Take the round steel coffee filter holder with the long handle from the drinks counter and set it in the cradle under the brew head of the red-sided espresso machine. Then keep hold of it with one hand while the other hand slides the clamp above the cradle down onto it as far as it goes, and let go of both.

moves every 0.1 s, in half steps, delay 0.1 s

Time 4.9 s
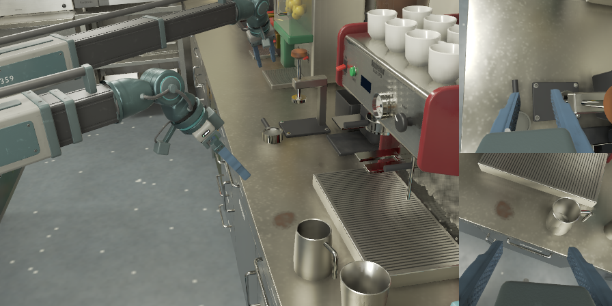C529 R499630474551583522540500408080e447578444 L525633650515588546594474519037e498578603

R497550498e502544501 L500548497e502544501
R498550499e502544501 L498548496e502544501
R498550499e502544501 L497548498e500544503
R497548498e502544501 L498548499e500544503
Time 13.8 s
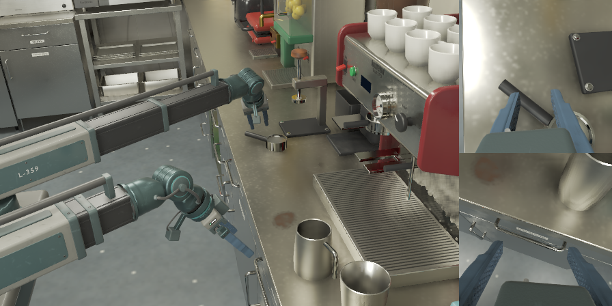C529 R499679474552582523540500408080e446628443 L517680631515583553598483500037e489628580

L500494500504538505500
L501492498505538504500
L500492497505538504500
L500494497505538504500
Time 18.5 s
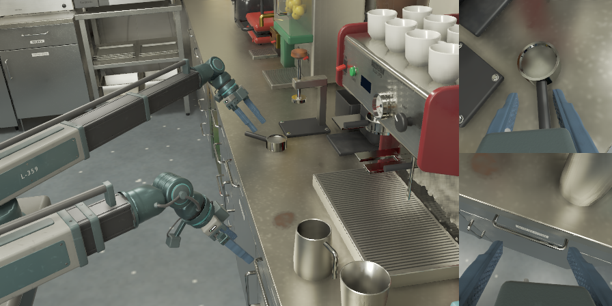C529 R499685473552582523540500408080e446632443 L517682628560577476441521422042e466632621

R500550497e503544502 L500548497e504544498
R500540497e498544499 L498538499e499544502
R497524498e494530498 L498522499e496530502
R497506498
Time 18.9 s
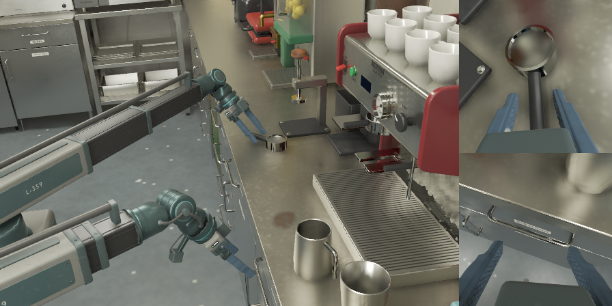C529 R499694473552582523540500408080e446642443 L517691628560577476441521422042e466642621

hold
hold
hold
L501496498500500500460
L505496496500502500460
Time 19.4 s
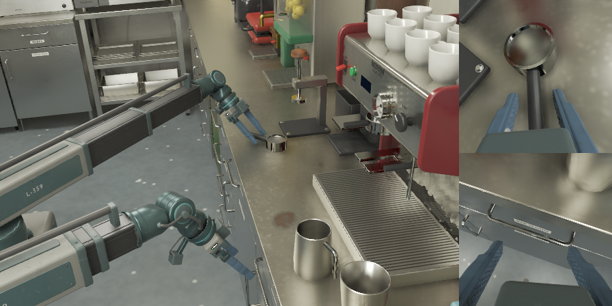C529 R499695473553582523540500408080e446643443 L517692628560577476441521422042e466643621

L502496497500502500460
L500496497
L497494498500500500471
hold
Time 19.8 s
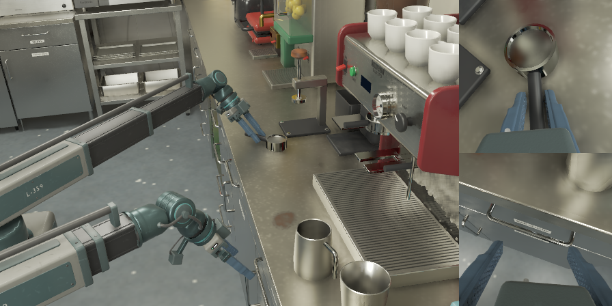C529 R499695473552582523540500408080e446643443 L518692628559577475441521422018e467643621

hold
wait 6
R498490499e499494502 L498488499e499494502
R498478499e499482502 L498476499e499482502
R498464499e500468500 L500460497e499468502
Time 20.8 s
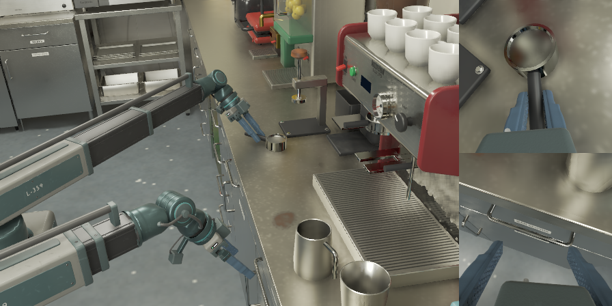C529 R499694474552582523540500408080e446643443 L518691628559577476441521422017e467643621

R498452496e497460500 L498446496e496460502
R498442496e494456498 L497434498e491456505
R500436497e491454495 L498430499500500497500e488454506
R498442499e496456499 L498436499e494456505
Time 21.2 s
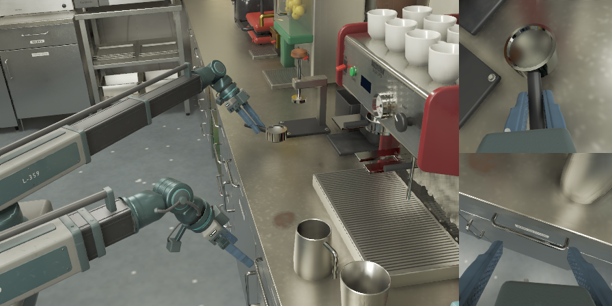C529 R499684473554581523540500408080e446635443 L518682628560576475441521422017e467635621

R497444498e497456500 L500438497e498456503
R497442498e497456500 L500438497e498456503
R497444498e499456502 L498440496e498456503
R498446499e500456503 L497442498500500503500e498456503
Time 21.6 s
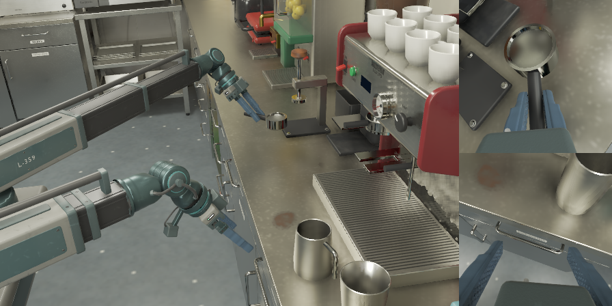C529 R499674473554581524540500408080e445624443 L518671628561575475441522422017e466624622

R500444497e499456502 L497440498e498456503
R500444497e498456499 L498438499e498456503
R497446498e499456502 L497440498e499456502
R497448498e500456503 L498444496e500456500
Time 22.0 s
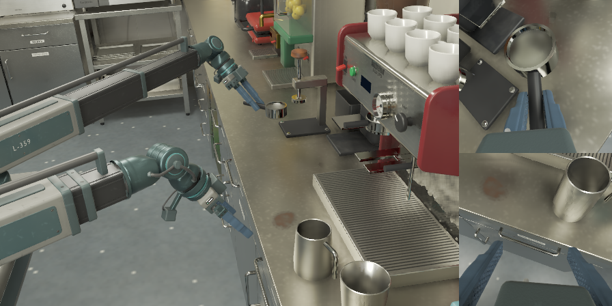C529 R499663474554581523540500408080e445612443 L518660628561575475441522422017e466612622

R497458498e506456505 L498454496e504456498
R500472497e505472504 L500468497e506472499
L498482499
hold
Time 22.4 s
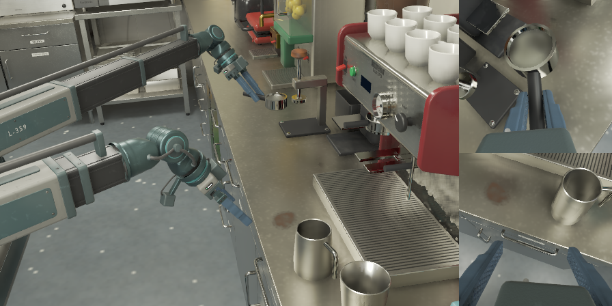C529 R499657473552582523540500408080e446606443 L518654627559577476441521422017e467606621

hold
hold
R508492506506502499500 L503490470
R521488516510504497500 L511490440498502496500
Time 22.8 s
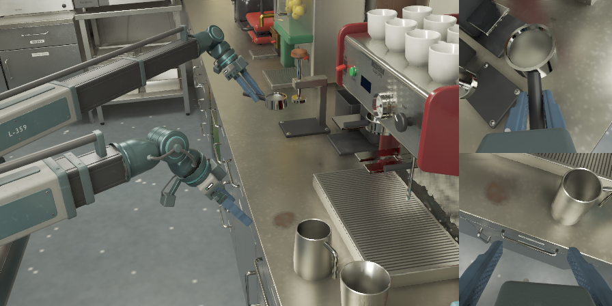C529 R499657474553582523540501408080e446606443 L518655627559577475441521422017e467606621

R533484523515504497500 L519488411
R539482531520504498500 L521486398496502495500
R543480536523506500500 L525482390495504494500
R545480537523506500500 L529480391493504492500
